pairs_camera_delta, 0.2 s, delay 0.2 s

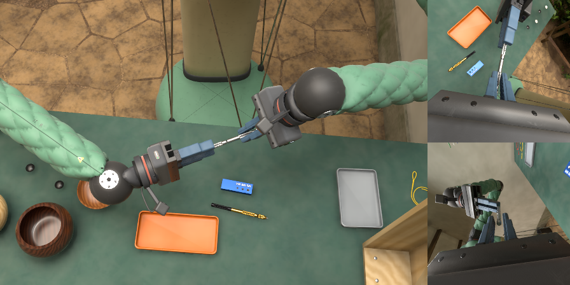R -12 13 946, 93 -33 16, -1 42 91, 18. L 68 -18 950, -56 33 76, -35 -92 14, 8. Camera 1840, 2 -43 -90

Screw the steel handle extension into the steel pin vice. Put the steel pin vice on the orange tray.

R: position x=+0 y=+0 z=+0 rotation rx=-49.5 ry=+17.6 rz=-8.6 | L: position x=+0 y=+0 z=+0 grip=-8
